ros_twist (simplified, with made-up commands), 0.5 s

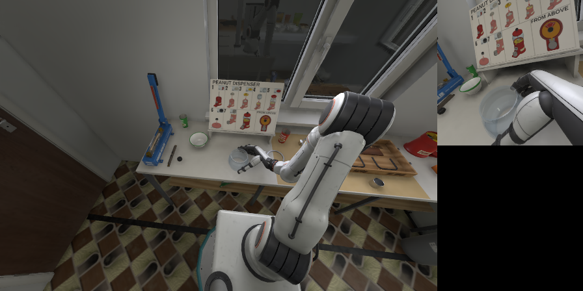R 509 85 838, 0 80 -59, 100 0 0, 136, tips 21 -16 175, 30 149 176, 5 149 178, -18 150 173, -40 147 146. Base. Camera 16 164 1589, 61 7 -79, 11 -99 0

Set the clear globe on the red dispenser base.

twist: {linear: {x: -0.001, y: 0.002, z: -0.001}, angular: {x: 0.00, y: 0.00, z: 0.00}}
gripper: {position: 0.126}
thumb: {thumb_x: 0.000, thumb_y: 0.020, thumb_z: 0.004}
index: {index_x: 0.000, index_y: -0.020, index_z: 0.004}
middle: {middle_x: 0.000, middle_y: -0.010, middle_z: 0.000}
ring: {ring_x: 0.000, ring_y: -0.010, ring_z: 0.000}
little: {little_x: 0.000, little_y: -0.006, little_z: 0.004}
cmd_vel: {linear: {x: 0.000, y: 0.000}, angular: {z: 0.000}}
